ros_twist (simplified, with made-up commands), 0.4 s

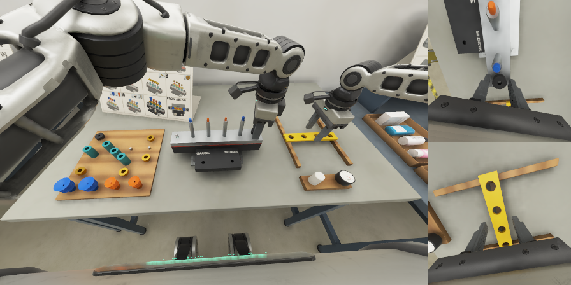R 447 -387 38, 0 0 -100, 100 0 0, 54. L 413 -153 98, 0 0 -100, 96 -29 0, 38. Base. Head -3 52. Camera 115 -4 426, 61 -3 -79, -5 -100 0

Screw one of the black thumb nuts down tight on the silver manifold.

right_twist: {linear: {x: 0.000, y: 0.000, z: 0.000}, angular: {x: 0.00, y: 0.00, z: 0.00}}
right_gripper: {position: 0.054}
left_twist: {linear: {x: 0.001, y: 0.000, z: 0.000}, angular: {x: 0.00, y: 0.00, z: -0.11}}
left_gripper: {position: 0.018}
cmd_vel: {linear: {x: 0.000, y: 0.000}, angular: {z: 0.000}}
head: {pan: 0.00, tilt: 0.00}
